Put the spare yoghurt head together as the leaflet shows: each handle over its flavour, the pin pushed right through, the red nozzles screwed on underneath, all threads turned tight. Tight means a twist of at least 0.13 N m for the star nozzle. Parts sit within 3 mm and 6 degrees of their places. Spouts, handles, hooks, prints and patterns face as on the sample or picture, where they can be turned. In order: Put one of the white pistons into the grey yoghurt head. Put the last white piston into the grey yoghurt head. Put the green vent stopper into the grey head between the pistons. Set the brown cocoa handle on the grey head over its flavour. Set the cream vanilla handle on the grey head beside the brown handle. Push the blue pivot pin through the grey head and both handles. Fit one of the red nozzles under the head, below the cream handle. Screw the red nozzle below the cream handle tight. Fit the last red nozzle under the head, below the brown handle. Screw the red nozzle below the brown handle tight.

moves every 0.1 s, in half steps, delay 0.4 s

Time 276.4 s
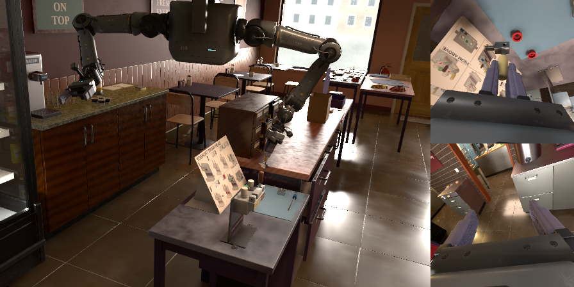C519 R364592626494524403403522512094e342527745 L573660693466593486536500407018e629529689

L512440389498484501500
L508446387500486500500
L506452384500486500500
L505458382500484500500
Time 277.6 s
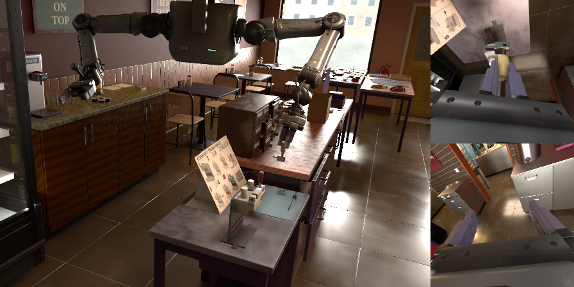C519 R364592626494524403403522512094e342527745 L576627617473593475567500426018e628514682

L456548405499490498500
L446568427500494500500
L443576448499496498500
L448576473
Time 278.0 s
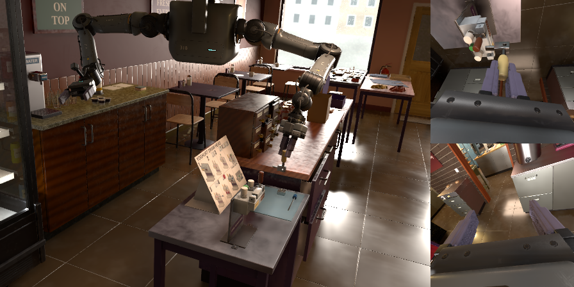C519 R364592626494524403403522512094e342527745 L570632589475593472576500435018e621546674

L459566490
L474546500
L487526501
L496510500
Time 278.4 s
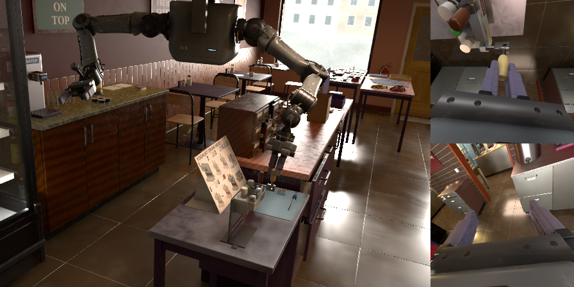C519 R364592626494524403403522512094e342527745 L558647579476593471577500437018e607564664

hold
hold
hold
L497500502501492502500
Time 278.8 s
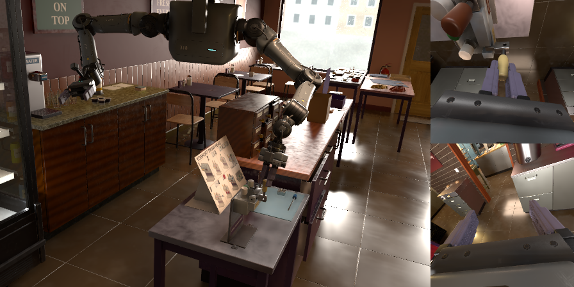C519 R364592626494524403403522512094e342527745 L555652579477593471577500437018e603567663

L493500504501484502500
L493500504500486500500
L495498503500492500500
L497498502
L499500503
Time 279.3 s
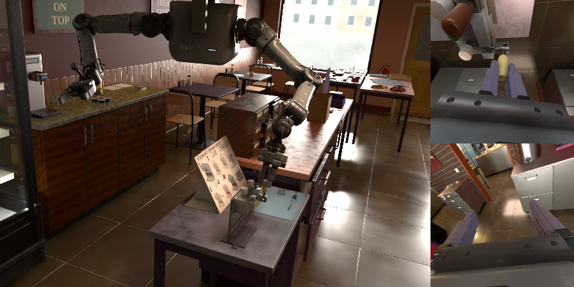C519 R364592626494524403403522512094e342527745 L554652579477593470580500440018e603568664

L500500504
L500500504
L499500506500504500500
L496500505502510499500
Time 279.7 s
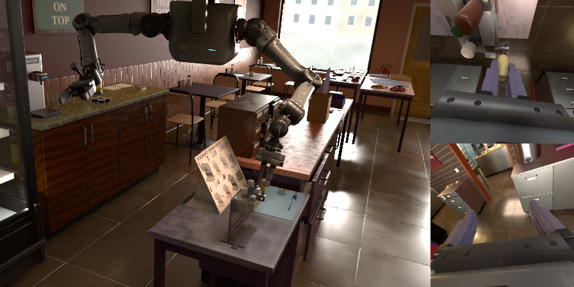C519 R364592626494524403403522512094e342527745 L553652580479593469583500444018e603568664

L493500504502514499500
L492500502502516499500
hold
L498500501
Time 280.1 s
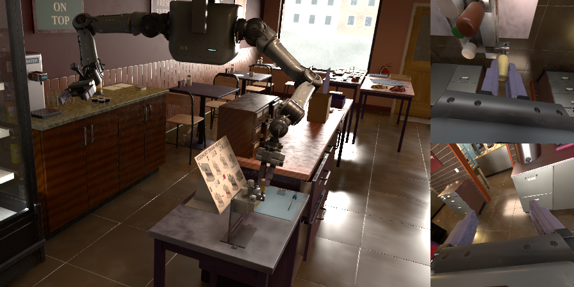C519 R364592626494524403403522512094e342527745 L553652580478593469582500443018e604568664

hold
hold
L498502501
L495502503
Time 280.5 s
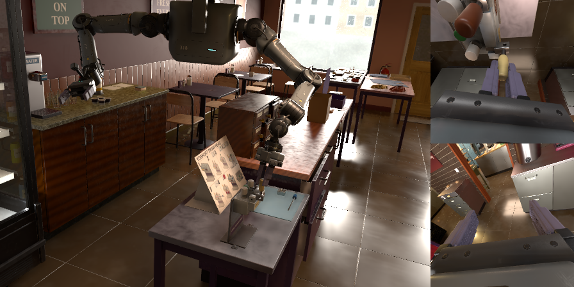C519 R364592626494524403403522512094e342527745 L552652580477593471577500436018e603568663

L491502505
L487502506
L484502508
L482502509
L484500508
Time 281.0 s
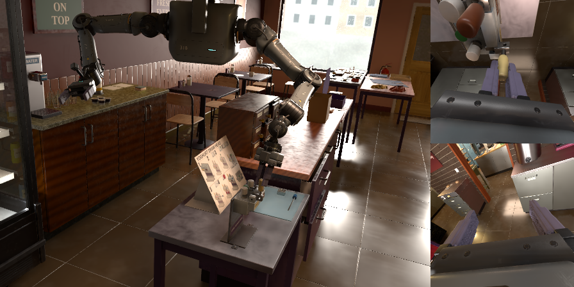C519 R364592626494524403403522512094e342527745 L551653581477593471577500436018e603568663

L485500507
L490500504
L495500503
hold
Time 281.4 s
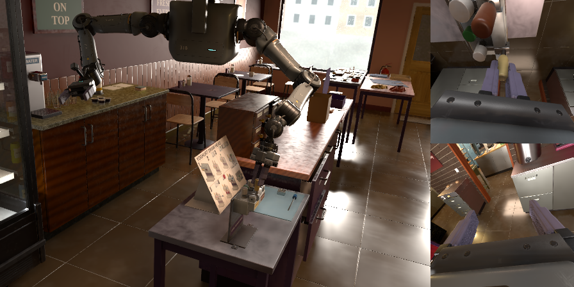C519 R364592626494524403403522512094e342527745 L547653583477593471577500436018e602570664

hold
L500500500501500502511
hold
hold
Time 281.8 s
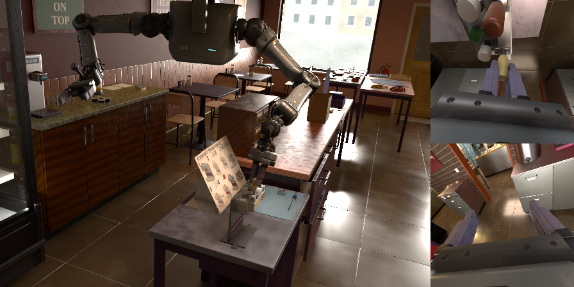C519 R364592626494524403403522512094e342527745 L546653583477593471577500436018e602570664

hold
hold
hold
hold
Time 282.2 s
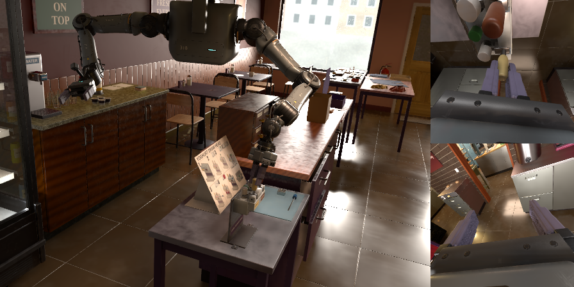C519 R364592626494524403403522512094e342527745 L546653583476593471577500436018e601570664

hold
L500496500
L500488500
L504476500
L511466503499502498500
L526460512501504497500
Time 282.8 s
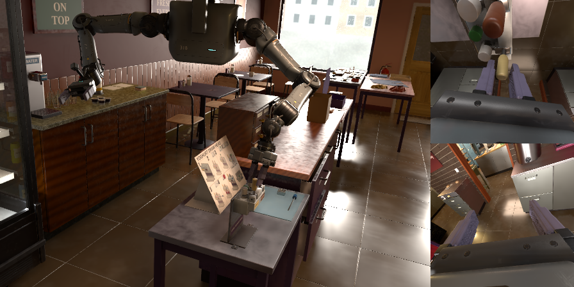C519 R364592626494524403403522512094e342527745 L545653583476593472577500436029e602570664

L542462523502508499500
L559474539505520497500
L568490554507534493500
L569504563508546490500
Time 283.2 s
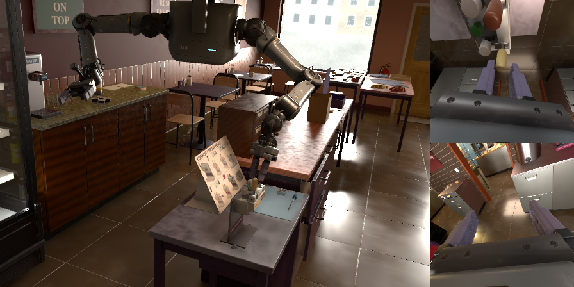C519 R364592626494524403403522512094e342527745 L548646584477593472576499435029e605566664

L566516572509554488500
L560524576509558485500
L559528577508560483500
L556530576506562482500
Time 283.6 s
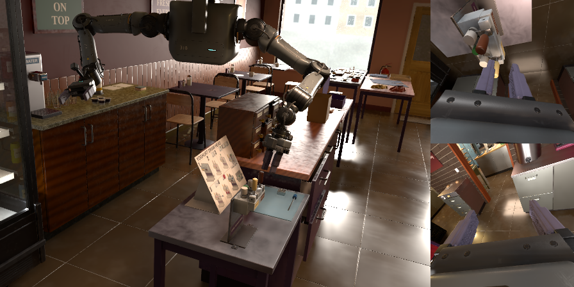C519 R364592626494524403403522512094e342527745 L563643595476595482558499419029e615557670

L554534577504562483510
L551536576501562483500
L550536577498562482500
L547536577497562483500
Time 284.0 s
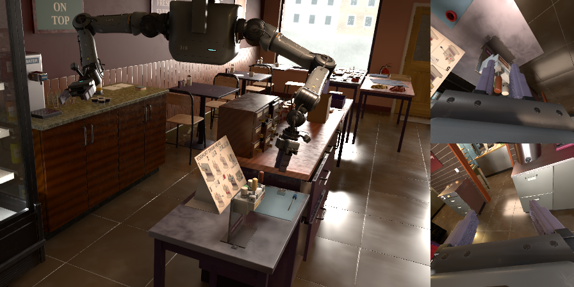C519 R364592626494524403403522512094e342527745 L576649612483599497515500401029e619550673

L547538577494562483500
L545540578491562485500
L543542577489562486500
L542544575489562486500
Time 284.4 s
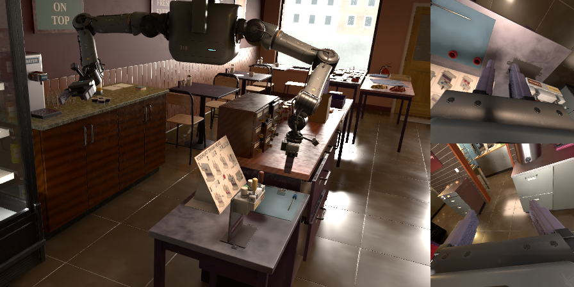C519 R364592626494524403403522512094e342527745 L587657630496600502468500405039e623544678

L539544575488562488500
L539546575485562491500
L539548575483562492500
L536550574482562494500
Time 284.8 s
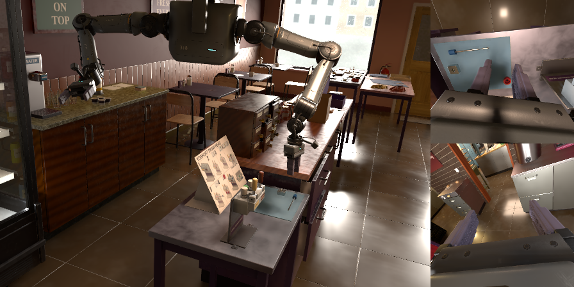C519 R364592626494524403403522512094e342527745 L598668649508599492424500436039e627537684

L533552573481562495500
L531556573482562497500
L525560571481562500500
L521564565482558502500
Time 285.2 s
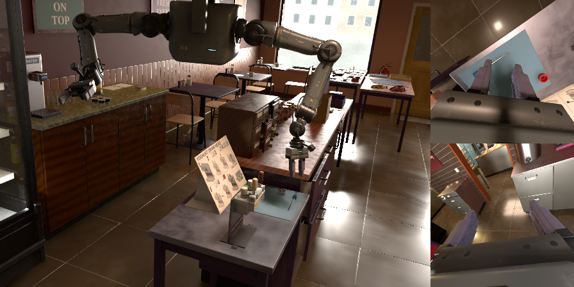C519 R364592626494524403403522512094e342527745 L606677664506597478404500472039e628538688

L514566562485550502500
L507562550488538503500
L502554538492526502500
L500538523496514500500
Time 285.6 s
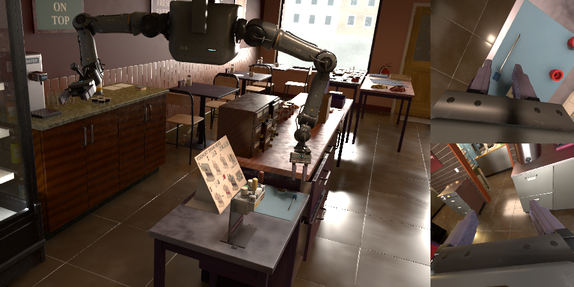C519 R364592626494524403403522512094e342527745 L612691680493594465402500519039e625551697

L500522512
L500510504
hold
hold
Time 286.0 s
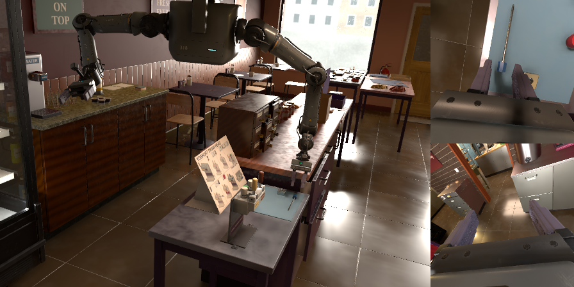C519 R364592626494524403403522512094e342527745 L613703689484591461408500540039e619565705

hold
L499512498
L499526498501500502500
L497538499
L500544500
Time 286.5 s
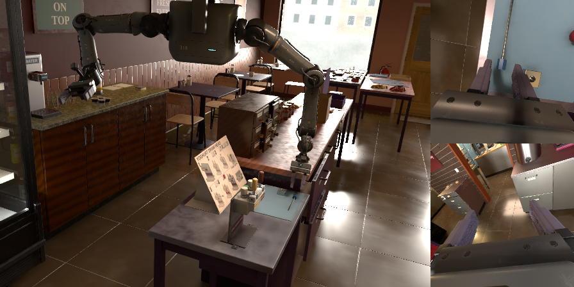C519 R364592626494524403403522512094e342527745 L613704689484591461408501539039e618566705

L498538501
L500526500
L503512501
hold
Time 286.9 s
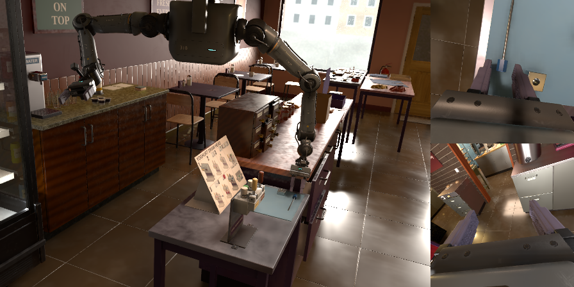C519 R364592626494524403403522512094e342527745 L613711689483591462408499540039e613574708

hold
L500500500500500500461
hold
hold
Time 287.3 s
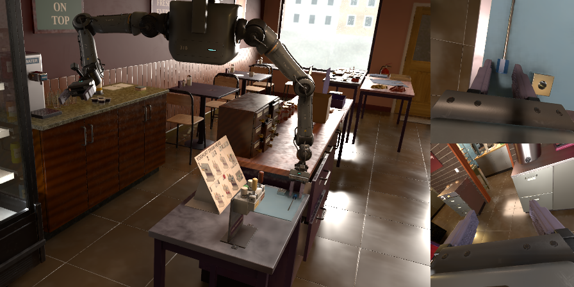C519 R364592626494524403403522512094e342527745 L613715689483591462408500540039e610578709

hold
hold
hold
hold
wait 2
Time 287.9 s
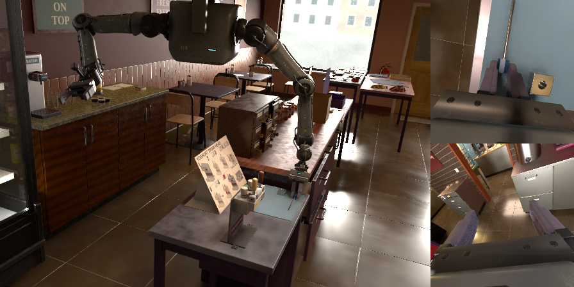C519 R364592626494524403403522512094e342527745 L613715689483591462408500540020e610578709

hold
L500496500
L499488498
L497472495
L491454489e539452472
L479434478
L466420464498500501500
L455418453497502502500
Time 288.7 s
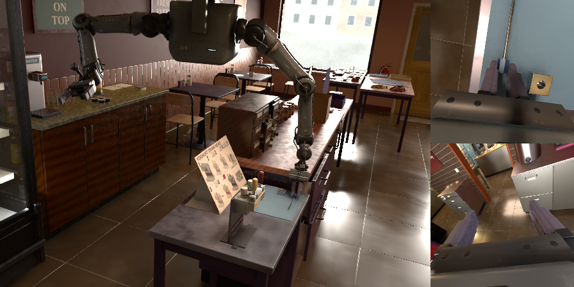C519 R364592626494524403403522512094e342527745 L613713689483591462408500539020e613574707

L444420443497502502500
L437426435497500502500
L433432429495500503500
L431436425
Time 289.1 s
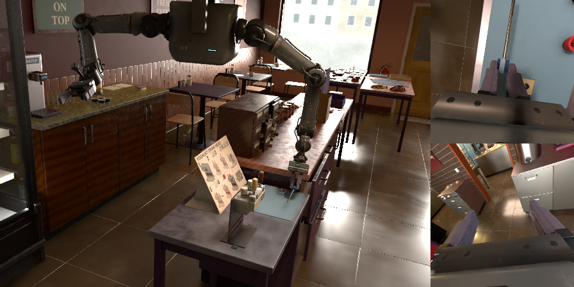C519 R364592626494524403403522512094e342527745 L606695681483591461408500540020e623558699

L432442424497502502500
L433448421
L434454423499500503500
L444464429
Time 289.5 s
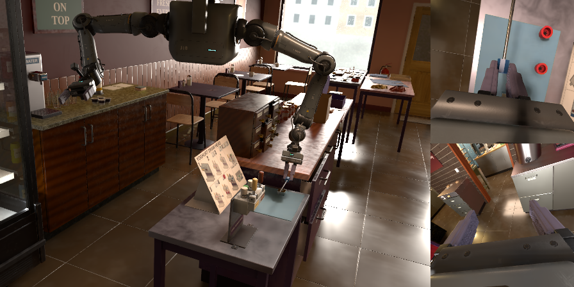C519 R364592626494524403403522512094e342527745 L591679666483589459408501540020e627545692

L457476442498500501500
L473486460
L486494478
L495498491
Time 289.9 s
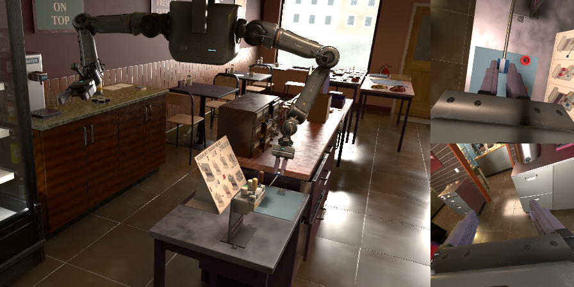C519 R364592626494524403403522512094e342527745 L578670651481589458408500540020e627541688

hold
hold
hold
L499500498
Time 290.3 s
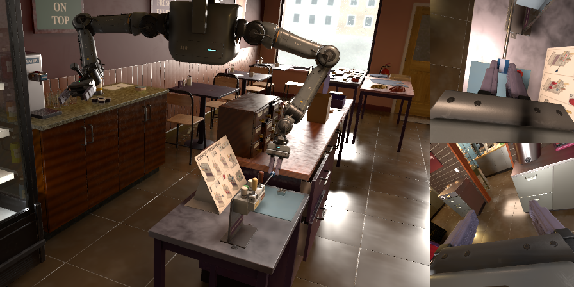C519 R364592626494524403403522512094e342527745 L573667643481588457408500540020e627542687

L498500497
L496498490
L494498487
L493500485
L492500484
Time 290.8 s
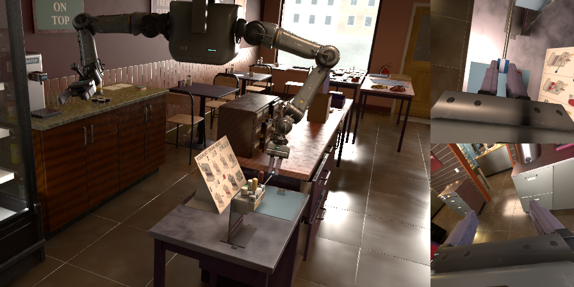C519 R364592626494524403403522512094e342527745 L573667643481588457408500540020e626542687

L494498483
L493498481
L493498481
L492498484
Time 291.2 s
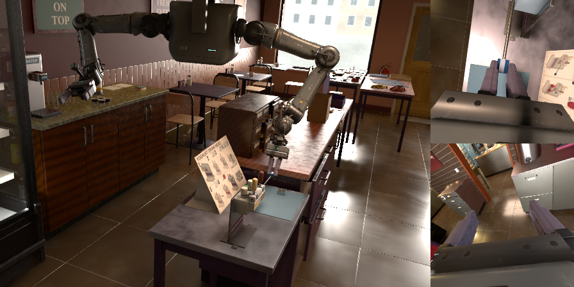C519 R364592626494524403403522512094e342527745 L572667641481588457408500540020e626543686

hold
L496500490
hold
hold
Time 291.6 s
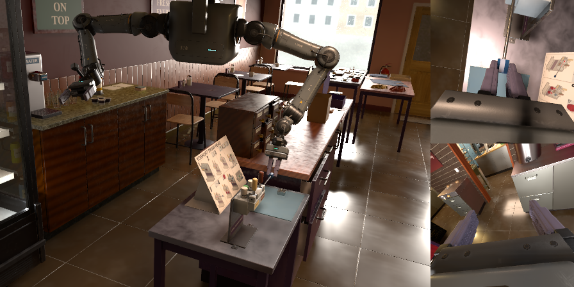C519 R364592626494524403403522512094e342527745 L571667639481589458409500540020e626544686

L495498489500500500500
L493498485
L489498478
L487498471
L483498461
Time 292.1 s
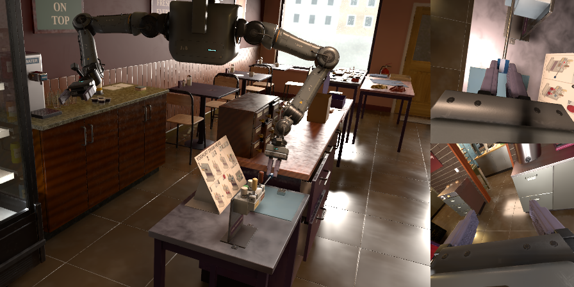C519 R364592626494524403403522512094e342527745 L571667638481588457409500541020e626544685

L480498456
L479498454
L481498453
L480498451
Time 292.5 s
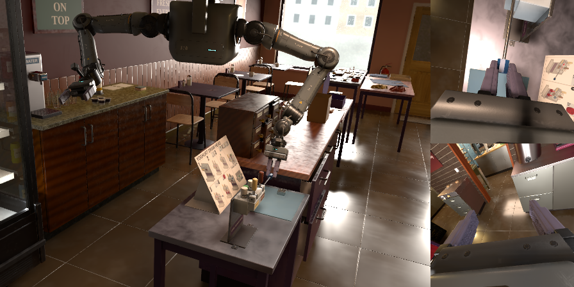C519 R364592626494524403403522512094e342527745 L569667635481589458409500541020e625545685

L478498453
L478498453
L478496453
L479496454
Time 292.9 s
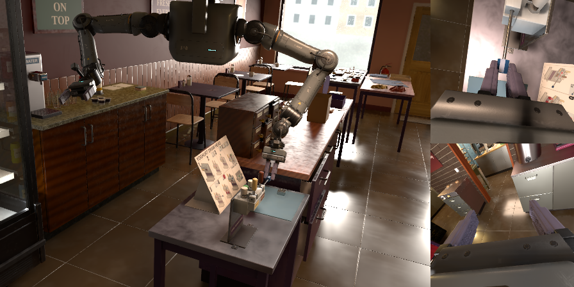C519 R364592626494524403403522512094e342527745 L566667627481589458409500541020e623549683

L480496456
L481496458
L483496461
L485496467
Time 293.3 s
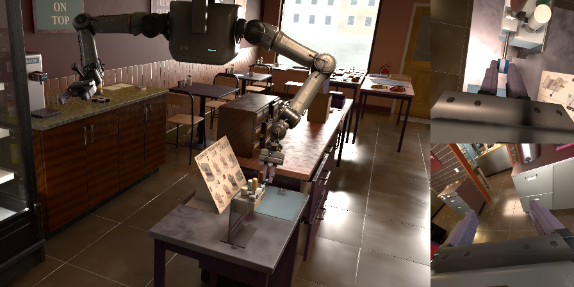C519 R364592626494524403403522512094e342527745 L563667619482589458409500540020e621553680

L488496472
L490496476
L490496480
L492494484
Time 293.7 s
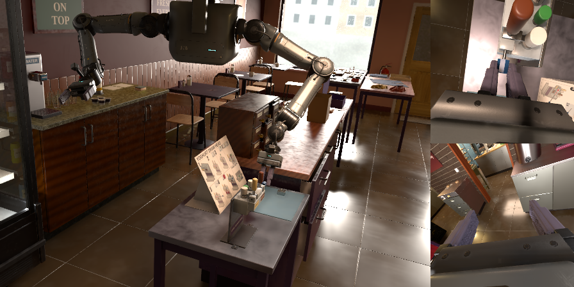C519 R364592626494524403403522512094e342527745 L559667613482589459409500540020e619556678

L492494484
hold
hold
L498498492
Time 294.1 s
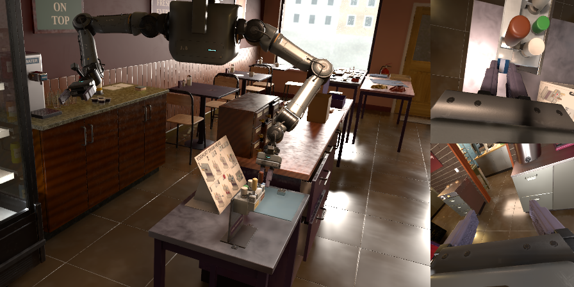C519 R364592626494524403403522512094e342527745 L559667611482589458409500540020e618557677

L499500498497500502513
L500500500
hold
hold
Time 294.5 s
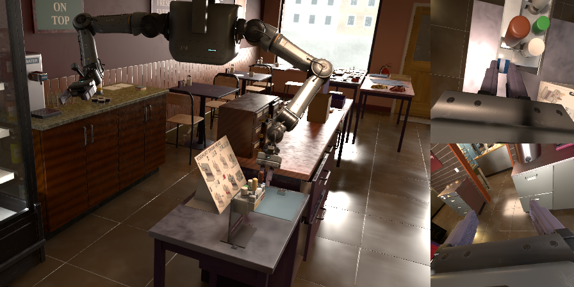C519 R364592626494524403403522512094e342527745 L559667611481589458409500540020e618557677

hold
hold
hold
hold
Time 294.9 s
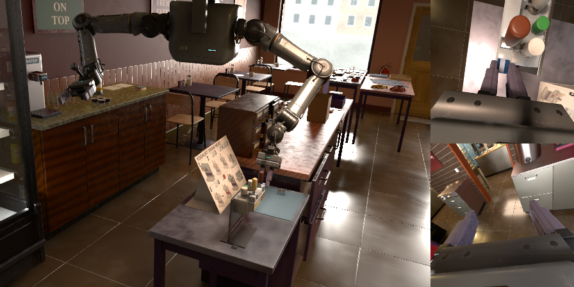C519 R364592626494524403403522512094e342527745 L559667611481588457409500540033e618557677

L500496500
L501490502
L500480504
L500474512
L498480527499494498500
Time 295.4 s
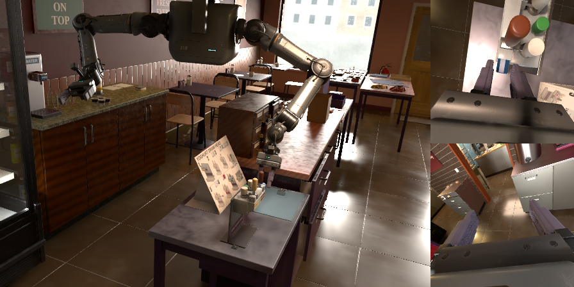C519 R364592626494524403403522512094e342527745 L559667611481588457409500540033e618557678

L496494547498490501500
L496518566497484502500
L498542577494478501521
L495560583494474501500
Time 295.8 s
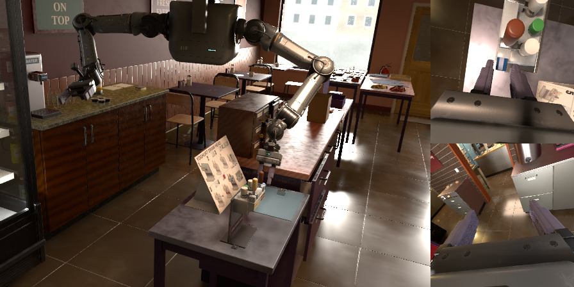C519 R364592626494524403403522512094e342527745 L559663613481588457408500540033e620553679

L495570583494472501500
L496578578491472501500
L497582575491472501500
L496582570493472500500
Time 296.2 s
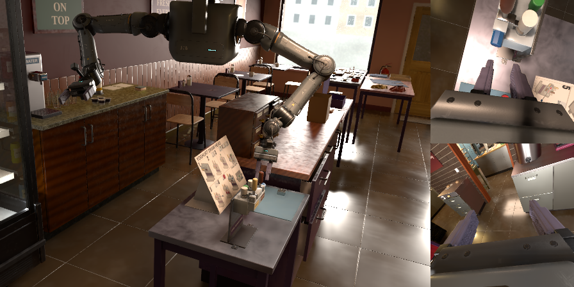C519 R364592626494524403403522512094e342527745 L558669628487587452404500526033e620558685

L496582559493474500500e441576538
L498576546493480500500
L498562532494484499500
L500542519499490498500
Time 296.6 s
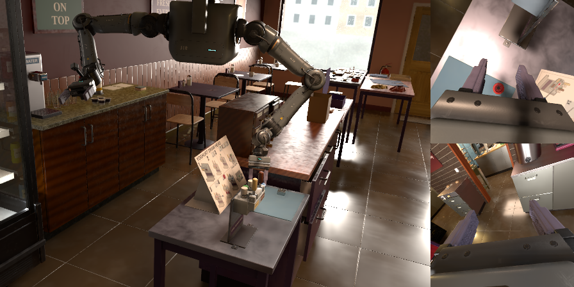C519 R364592626494524403403522512094e342527745 L557686645497584446400500505054e611575695

L498522508500496500500
L503508501
hold
L500500500
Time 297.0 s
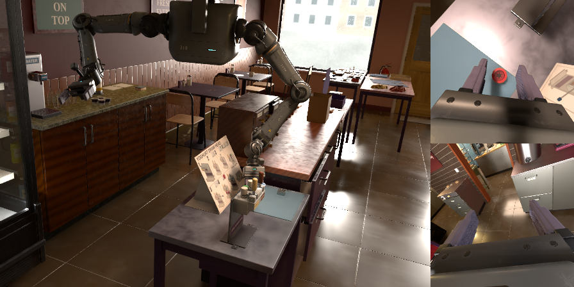C519 R364592626494524403403522512094e342527745 L557702655506582442400500490054e601586701

hold
L499502498
L499512498
L500522500
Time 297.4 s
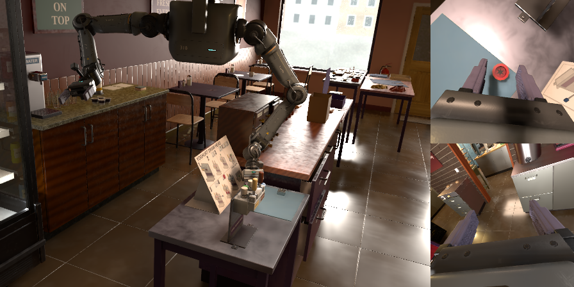C519 R364592626494524403403522512094e342527745 L557703655506581442401500489054e600587701

L498532501
L500538500
L500532500
L500522500
L500512500
